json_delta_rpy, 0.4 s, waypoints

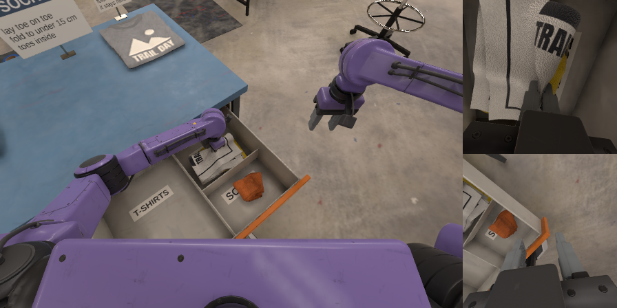R 452 -259 952, 0 0 -100, 0 -100 0, 46. L 522 79 689, 11 9 -99, 77 62 14, 9. Base. Head 0 63. Camera 114 0 1430, 45 0 -89, 0 -100 0

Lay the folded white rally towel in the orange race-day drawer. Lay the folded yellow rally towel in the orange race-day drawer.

{"right": {"position": {"x": -0.3, "y": -0.1, "z": 0.2}}, "left": {"position": {"x": 19.6, "y": 16.3, "z": -19.9}, "rotation": {"roll": 5.1, "pitch": -6.7, "yaw": -0.3}, "grip": 0.05}, "base": {"forward": 0.2, "left": 0.0, "turn_left": 0.0}}
